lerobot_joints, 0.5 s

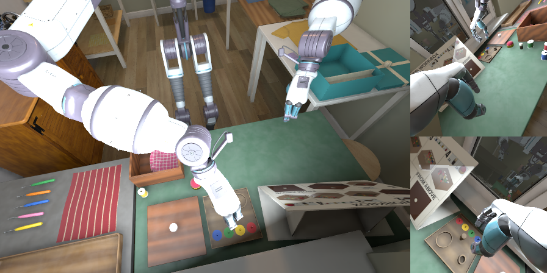R joints 99 27 -104 88 46 -50 65, 799 12 139, -1 0 -100, 96 28 -1, 44, tips 22 26 153, 33 92 155, 9 90 155. L joints 28 83 -36 129 50 -40 27, 505 342 163, 0 0 -100, -89 45 0, 21, tips 21 -29 154, 22 -87 155, 9 -55 93. Torso joints 507. Base. Camera 939 -33 745, -56 5 -83, 18 98 -7
{"right_j1.pos": 98.7, "right_j2.pos": 27.4, "right_j3.pos": -103.6, "right_j4.pos": 88.5, "right_j5.pos": 46.3, "right_j6.pos": -50.2, "right_j7.pos": 65.0, "right_grip.pos": 37, "right_thumb_x.pos": 21.7, "right_thumb_y.pos": 26.0, "right_thumb_z.pos": 153.2, "right_index_x.pos": 33.5, "right_index_y.pos": 91.7, "right_index_z.pos": 154.5, "right_middle_x.pos": 9.1, "right_middle_y.pos": 89.7, "right_middle_z.pos": 154.6, "left_j1.pos": 28.0, "left_j2.pos": 82.8, "left_j3.pos": -35.9, "left_j4.pos": 128.5, "left_j5.pos": 50.0, "left_j6.pos": -39.6, "left_j7.pos": 27.2, "left_grip.pos": 18, "left_thumb_x.pos": 20.9, "left_thumb_y.pos": -29.3, "left_thumb_z.pos": 153.7, "left_index_x.pos": 22.2, "left_index_y.pos": -86.9, "left_index_z.pos": 155.1, "left_middle_x.pos": 8.9, "left_middle_y.pos": -54.6, "left_middle_z.pos": 92.9, "t1.pos": 507.2, "forward.pos": 0.0, "left.pos": 0.0, "turn_left.pos": 0.0}

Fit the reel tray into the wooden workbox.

{"right_j1.pos": 94.8, "right_j2.pos": 24.0, "right_j3.pos": -104.3, "right_j4.pos": 82.7, "right_j5.pos": 41.8, "right_j6.pos": -47.8, "right_j7.pos": 67.8, "right_grip.pos": 34, "right_thumb_x.pos": 21.3, "right_thumb_y.pos": 27.2, "right_thumb_z.pos": 153.3, "right_index_x.pos": 33.5, "right_index_y.pos": 88.0, "right_index_z.pos": 154.5, "right_middle_x.pos": 9.1, "right_middle_y.pos": 87.6, "right_middle_z.pos": 154.6, "left_j1.pos": 26.0, "left_j2.pos": 86.4, "left_j3.pos": -35.7, "left_j4.pos": 128.2, "left_j5.pos": 48.8, "left_j6.pos": -36.3, "left_j7.pos": 31.1, "left_grip.pos": 17, "left_thumb_x.pos": 21.0, "left_thumb_y.pos": -29.2, "left_thumb_z.pos": 153.7, "left_index_x.pos": 21.8, "left_index_y.pos": -87.0, "left_index_z.pos": 155.1, "left_middle_x.pos": 8.9, "left_middle_y.pos": -54.6, "left_middle_z.pos": 92.9, "t1.pos": 507.0, "forward.pos": 0.0, "left.pos": -0.1, "turn_left.pos": 0.0}
